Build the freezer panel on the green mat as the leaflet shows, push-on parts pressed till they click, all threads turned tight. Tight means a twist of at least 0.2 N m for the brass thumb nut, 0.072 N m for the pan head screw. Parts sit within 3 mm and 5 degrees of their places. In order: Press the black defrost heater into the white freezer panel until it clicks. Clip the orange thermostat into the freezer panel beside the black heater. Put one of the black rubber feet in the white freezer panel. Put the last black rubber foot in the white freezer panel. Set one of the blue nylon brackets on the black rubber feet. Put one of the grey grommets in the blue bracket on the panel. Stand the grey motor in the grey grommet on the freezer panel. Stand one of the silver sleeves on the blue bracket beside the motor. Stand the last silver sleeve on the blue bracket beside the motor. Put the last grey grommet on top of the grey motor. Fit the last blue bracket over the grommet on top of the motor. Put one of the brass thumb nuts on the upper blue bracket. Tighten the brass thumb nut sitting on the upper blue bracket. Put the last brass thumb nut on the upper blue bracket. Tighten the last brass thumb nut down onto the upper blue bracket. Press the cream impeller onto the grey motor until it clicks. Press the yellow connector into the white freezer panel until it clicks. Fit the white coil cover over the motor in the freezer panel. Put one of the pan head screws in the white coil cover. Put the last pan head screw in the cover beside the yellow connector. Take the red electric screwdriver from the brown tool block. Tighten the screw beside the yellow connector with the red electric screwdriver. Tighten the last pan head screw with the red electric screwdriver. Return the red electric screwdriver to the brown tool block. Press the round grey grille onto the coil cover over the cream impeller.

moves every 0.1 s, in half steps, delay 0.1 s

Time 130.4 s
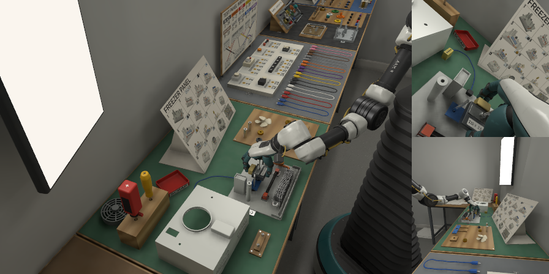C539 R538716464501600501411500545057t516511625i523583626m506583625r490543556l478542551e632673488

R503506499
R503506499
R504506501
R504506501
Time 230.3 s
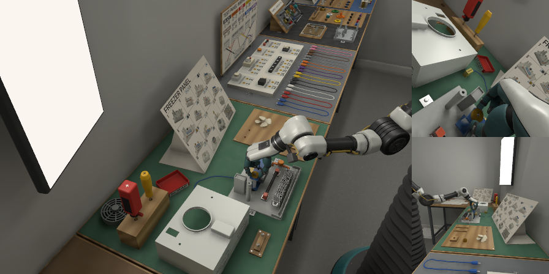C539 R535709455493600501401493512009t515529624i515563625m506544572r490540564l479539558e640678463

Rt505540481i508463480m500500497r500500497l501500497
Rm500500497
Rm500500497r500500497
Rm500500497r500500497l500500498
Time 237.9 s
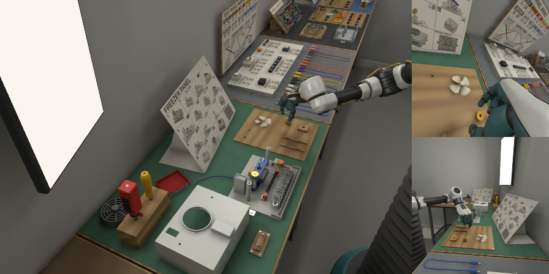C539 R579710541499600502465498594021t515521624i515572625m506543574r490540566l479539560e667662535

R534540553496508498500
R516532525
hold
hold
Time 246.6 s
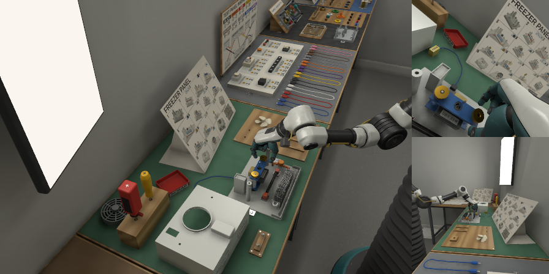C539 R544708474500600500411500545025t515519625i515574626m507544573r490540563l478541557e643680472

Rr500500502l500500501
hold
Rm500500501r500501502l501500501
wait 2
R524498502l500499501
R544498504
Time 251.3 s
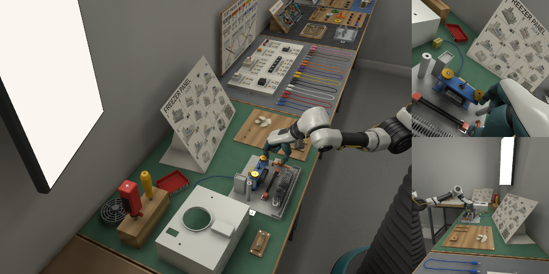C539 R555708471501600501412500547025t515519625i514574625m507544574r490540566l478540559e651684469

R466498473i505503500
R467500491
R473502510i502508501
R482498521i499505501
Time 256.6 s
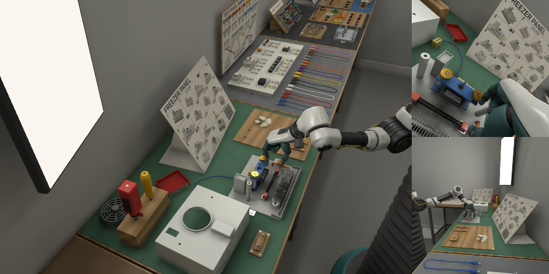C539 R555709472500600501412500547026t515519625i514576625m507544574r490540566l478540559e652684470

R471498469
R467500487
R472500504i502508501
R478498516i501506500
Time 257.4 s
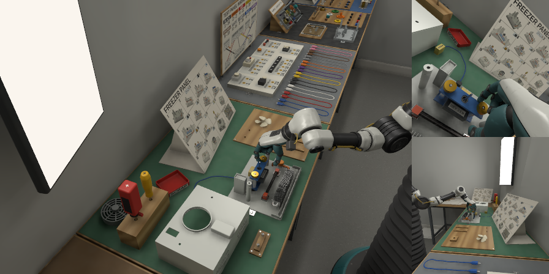C539 R548709471500600500411500545028t515519625i519581626m507544574r490540566l478540559e646682471

Ri498495499
Ri498494499
Ri498493499
Ri498493499
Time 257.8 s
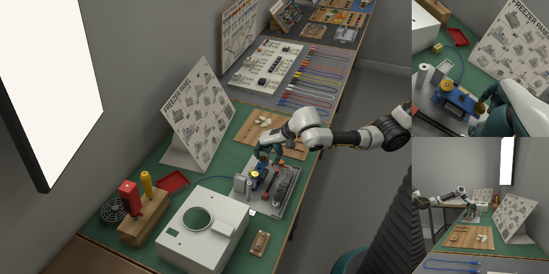C539 R547709472500600500411500545028t515519625i516579625m507544574r490540566l478540559e646682471

R508496501i498492499
R512496503i499491500
R516498505
R515498507i501489499
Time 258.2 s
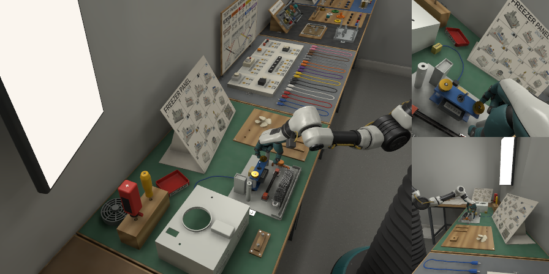C539 R548708473500600500411500545028t515519625i513579626m507544574r490540566l478540559e647682472

R518498504
R518498500i502488499
R518496496i502488499
R517496491
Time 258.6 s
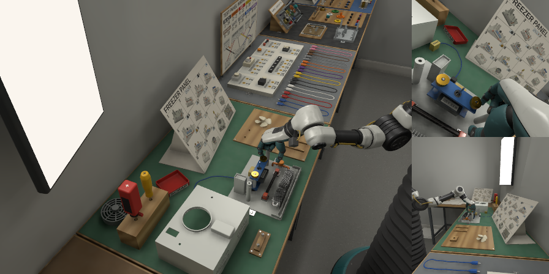C539 R551709475500600501411500545026t515519625i514576626m507544574r490540566l478540559e649683473

R515496487i502489498
R511496485
R509496485i501497499
R507496485i501499500
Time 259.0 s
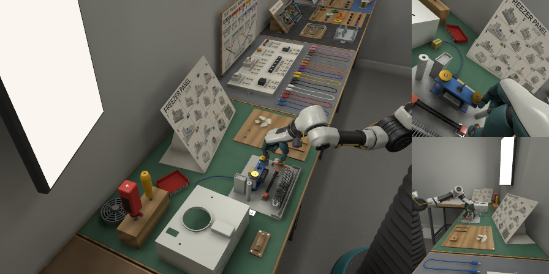C539 R553709473500600500411500546022t515519625i515568624m507544574r490540566l478540559e651684472

R506496482i501501501
R502496482i501502501
R500496482i501503501
R495498484i501504501
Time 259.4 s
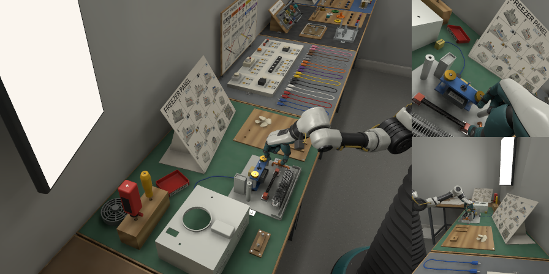C539 R554709470500600500411500545022t515519625i515568625m507544574r490540566l478540559e651684470

R493498485i501505501
R489498487i500507501
R489498491i500508501
R487498493i499509501
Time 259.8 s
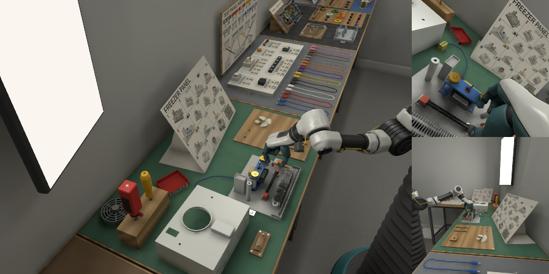C539 R553708468500600500411500545022t515519625i516568625m507544574r490540566l478540559e650684468

R486498497i499510501
R486498501i499512501
R486498503i499513500
R485498507i498514500
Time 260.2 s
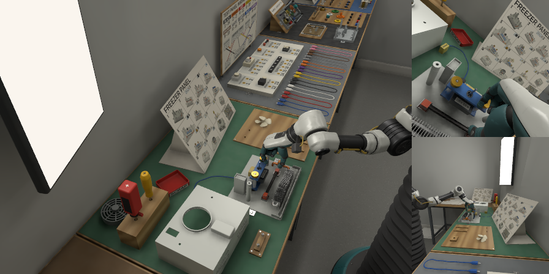C539 R550709467500600500411500545022t515519625i517569625m507544574r490540566l478540559e648683468

R487496513i498515500
R490496517i497513500
R494496518i497509500
R501496514i497502500
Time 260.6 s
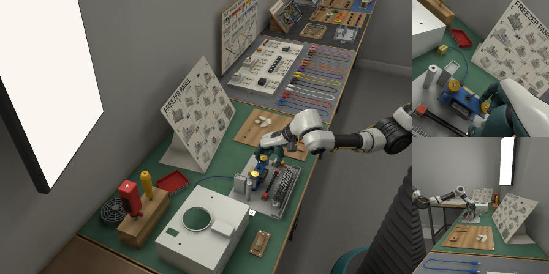C539 R548709470500600500411500545030t515519625i514584625m507544574r490540566l478540559e647682469

R503494510i499496501
R503496508i501492501
R503496510i502491500
R507498509i502491500
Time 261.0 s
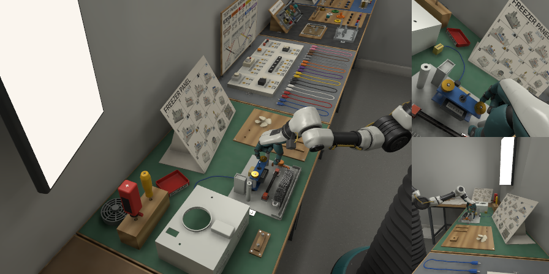C539 R548709472500600500411500545028t515519625i514581626m507544574r490540566l478540559e646682471

R513498509i501491499
R515498507i500491499
R518496506i500489499
R518496502
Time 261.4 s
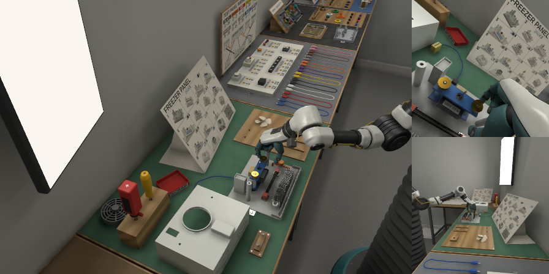C539 R549709474500600500411500545028t515519625i514579626m507544574r490540566l478540559e648683473

R518496498i501488499
R519498494i502488498
R517498489i502488498
R513496485i502489498
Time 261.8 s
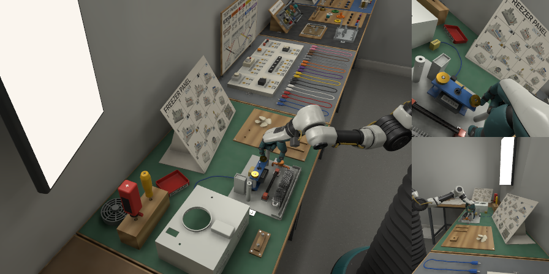C539 R552709474500600501411500546025t515519625i514574625m507544574r490540566l478540559e650684473

R510496483i502491499
R509496485i502497500
R506496482i502498500
R502496482i501501501
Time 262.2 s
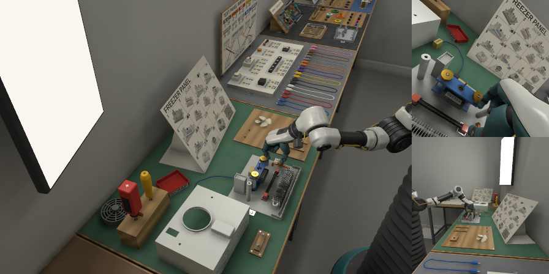C539 R554709472500600500411500545021t515519625i516567624m507544574r490540566l478540559e651684471

R499496484i500504501
R499498486i499507501
R495498488i499508501
R493498489i499508501
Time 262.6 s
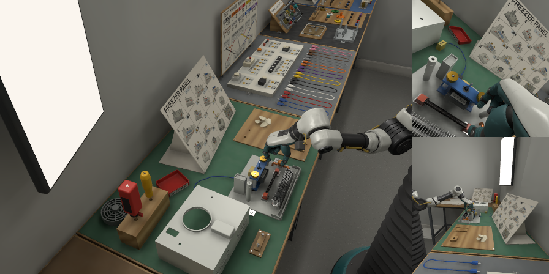C539 R554708469500600500411500545022t515519625i516568625m507544574r490540566l478540559e651684469

R489498489i500509501
R487498491i500510501
R486498495i500511501
R486498499i499512501
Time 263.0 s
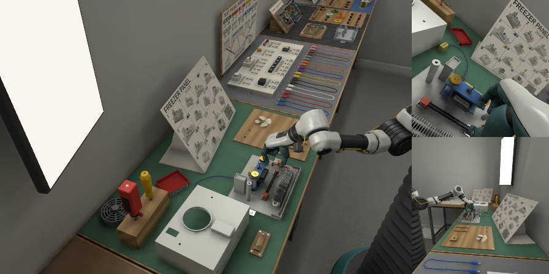C539 R552708467500600500411500545022t515519625i516569625m507544574r490540566l478540559e650683468

R486498503i499513501
R485498507i498514501
R487498511i498515501
R491496515
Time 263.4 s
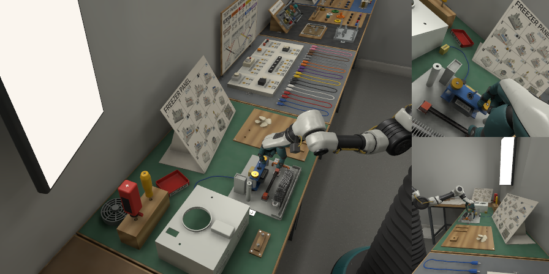C539 R549709467500600500410500545025t515519625i516575626m507544574r490540566l478540559e647682468

R492496517i497509500
R499496516
R501496512i498498500
R503496508i500493500
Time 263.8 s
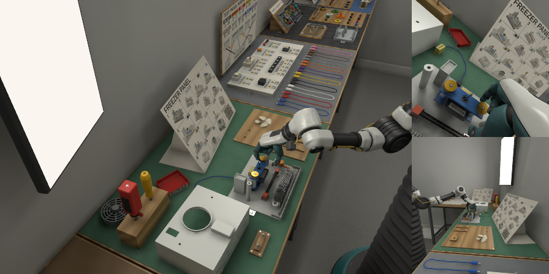C539 R548709471500600500411500545030t515519625i513584626m507544574r490540566l478540559e646682470

R503496510i501491500
R507496511i502491500
R511496511i502491499
R515496507i501491499
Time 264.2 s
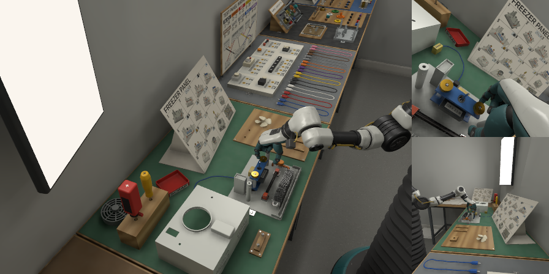C539 R548709473500600500411500545028t515519625i515580626m507544574r490540566l478540559e647682472

R516496505i501490499
R518496502
R518496498i501489499
R518496496i501488498
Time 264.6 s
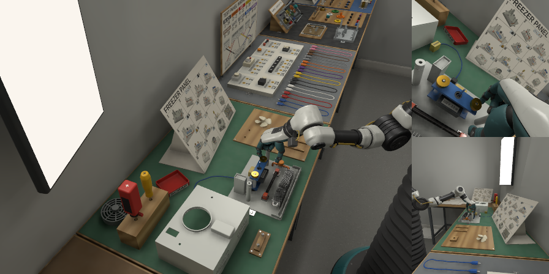C539 R550709474500600500411500545028t515519625i515579626m507544574r490540566l478540559e649683473

R517498491i501487498
R515498489i502487498
R513496485i502488498
R512496483i501494499
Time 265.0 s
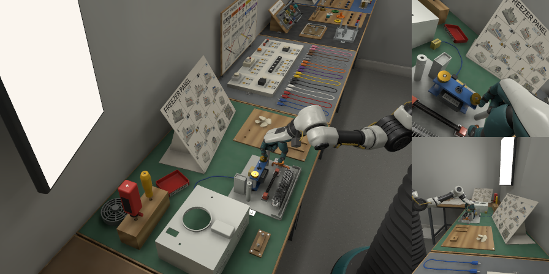C539 R553709474500600500411500546023t515519625i515570624m507544574r490540566l478540559e651684473

R508496483i501496500
R504496482i501499501
R501496484i500504501
R499498484i500507501
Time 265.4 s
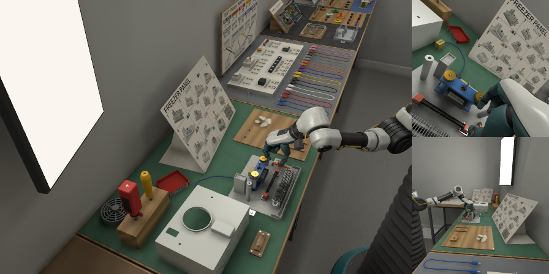C539 R554708470500600500411500545021t515519625i516567625m507544574r490540566l478540559e651684471

R497498488i500508501
R493498489i500508501
R491498489i500509501
R489498489i499510501
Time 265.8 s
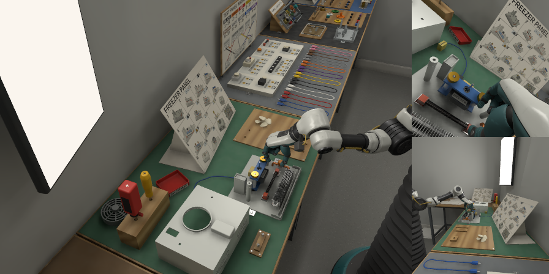C539 R553708469500600500411500545022t515519625i516569625m507544574r490540566l478540559e651684469

R487498493i499511501
R484498499i499512501
R484498501i499513501
R484498505i499515501
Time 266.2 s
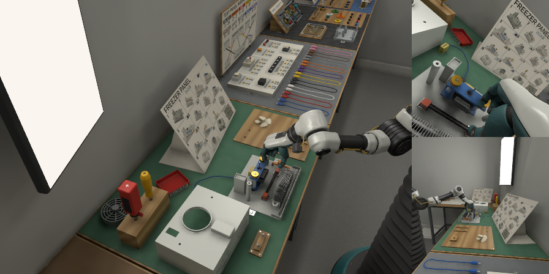C539 R551708467500600500411500545022t515519625i516568625m507544574r490540566l478540559e649683468

R485498509i498516501
R489498515i498515501
R492498517i497515501
R494496520
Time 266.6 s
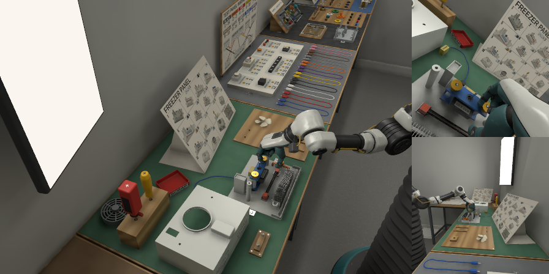C539 R548709468500600500410500545027t515519625i516579626m507544574r490540566l478540559e647682469

R498496518
R503496512i499496500
R505496510i501490500
R503496506i501490500
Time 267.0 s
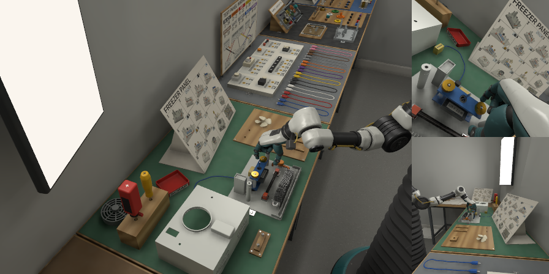C539 R548709472500600500411500545029t515519625i514582626m507544574r490540566l478540559e647682471

Ri501492499
R504496500i501492499
Ri501491499
Ri501491499
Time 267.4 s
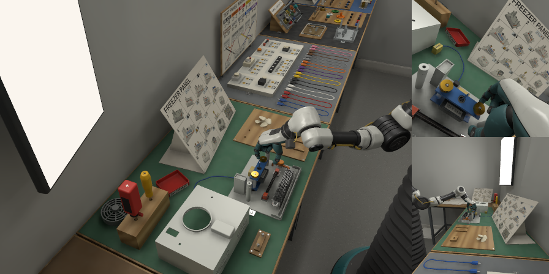C539 R547709472500600500411500545027t515519625i515579626m507544574r490540566l478540559e646682471

R506496499i501490499
R508496501i501490499
R512496503i501489499
R516496505i500488498
R518496506i500487498
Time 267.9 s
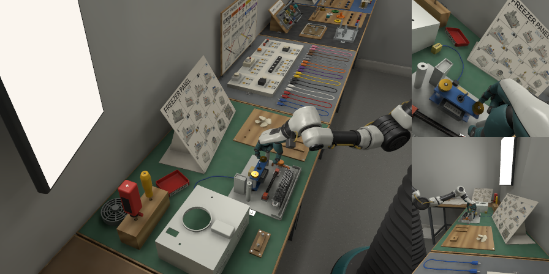C539 R548709473500600500411500545027t515519625i515579626m507544574r490540566l478540559e647682472

R520496502i501486498
R520498498
R521498494i502486498
R517498489i502486498
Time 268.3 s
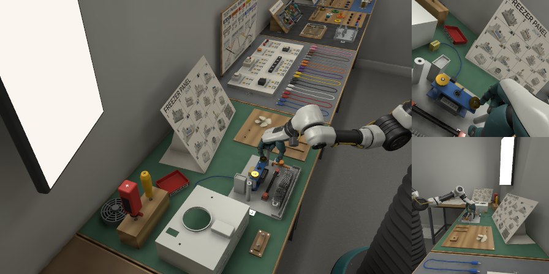C539 R551708475500600501411500546025t515519625i514575625m507544574r490540566l478540559e649683473

R513498487
R512496483
R509498485i501498500
R507498485i501502501
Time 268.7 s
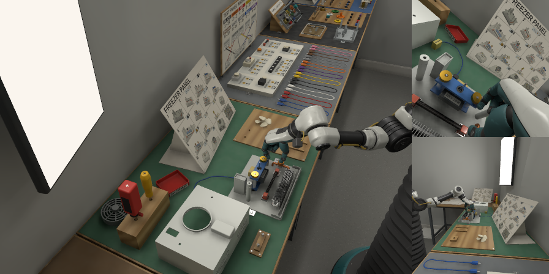C539 R553708472500600500411500545020t515519625i516564624m507544574r490540566l478540559e651684472

R503498488i499508502
R501496488i499510502
R501496486i499510501
R497496486i499511501
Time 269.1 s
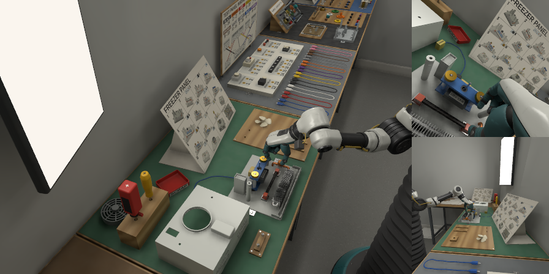C539 R554708470500600500411500545022t515519625i515568625m507544574r490540566l478540559e651684470

R491498485i499511501
R487498487
R485498487i500511501
R483498490i501512501
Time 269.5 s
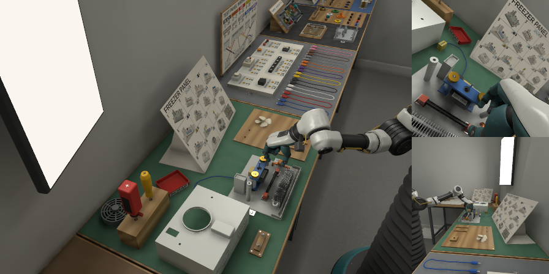C539 R553708468500600500411500545023t515519625i515570625m507544574r490540566l478540559e650684468

R482500496i500513501
R482498500i500514501
R482498504i500516501
R481498508i499518501
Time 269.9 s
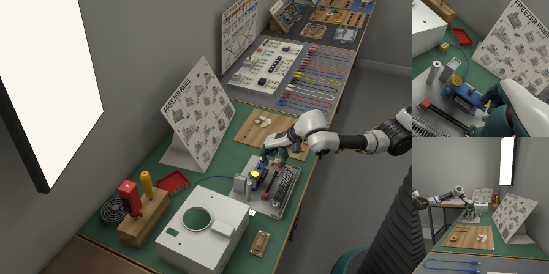C539 R551709467501600500411501545021t515519625i516567624m507544574r490540566l478540559e648683468

R483496511i499521501
R500498496i498524501
Ri498527501
Ri498527501
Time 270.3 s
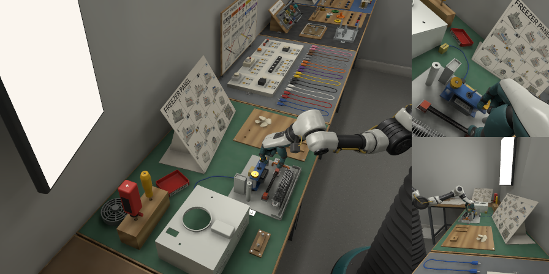C539 R551709467500600500411500545023t515519625i516570624m507544574r490540566l478540559e649683467

Ri498525500
Ri498525500
Ri498526500
R492492501t500504500i499508501
R492480499500496502500t501514498i501493499m500500498r500500498l501500499
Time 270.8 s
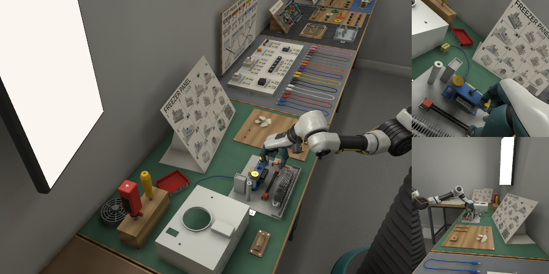C539 R551709466500600500411500545024t515519625i515572625m507544574r490540566l478540559e649683467

R488472503502484504500t502525494i502479495m500500497r500500497l501500498
R478476518501462506500t502528491i503472491m500500497l501500497
R473488532503444510500t499491501i499506501m499500502r500500501l500499501
R470492540503438512500m499500502l500500502
